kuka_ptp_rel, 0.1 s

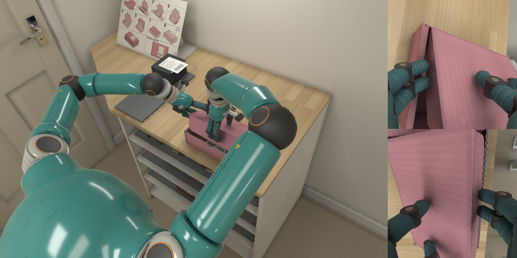R joints 144 43 -111 89 -62 65 65, 542 -20 127, 10 3 -99, -99 0 -10, 58, tips 0 -38 145, 12 38 146, -12 38 147. L joints 89 67 -53 115 -111 61 -6, 577 89 108, 48 -44 -76, 8 -84 54, 57, tips 0 38 146, 12 -37 147, -12 -35 147. Torso joints 384. Base. Camera -26 -443 913, 48 47 -74, 62 -78 -10

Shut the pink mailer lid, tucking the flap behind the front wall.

R: PTP_REL {A1 0.74, A2 0.29, A3 -1.18, A4 2.87, A5 -2.66, A6 -2.54, A7 3.16}
R: GRIP(57.5)
L: GRIP(61.3)
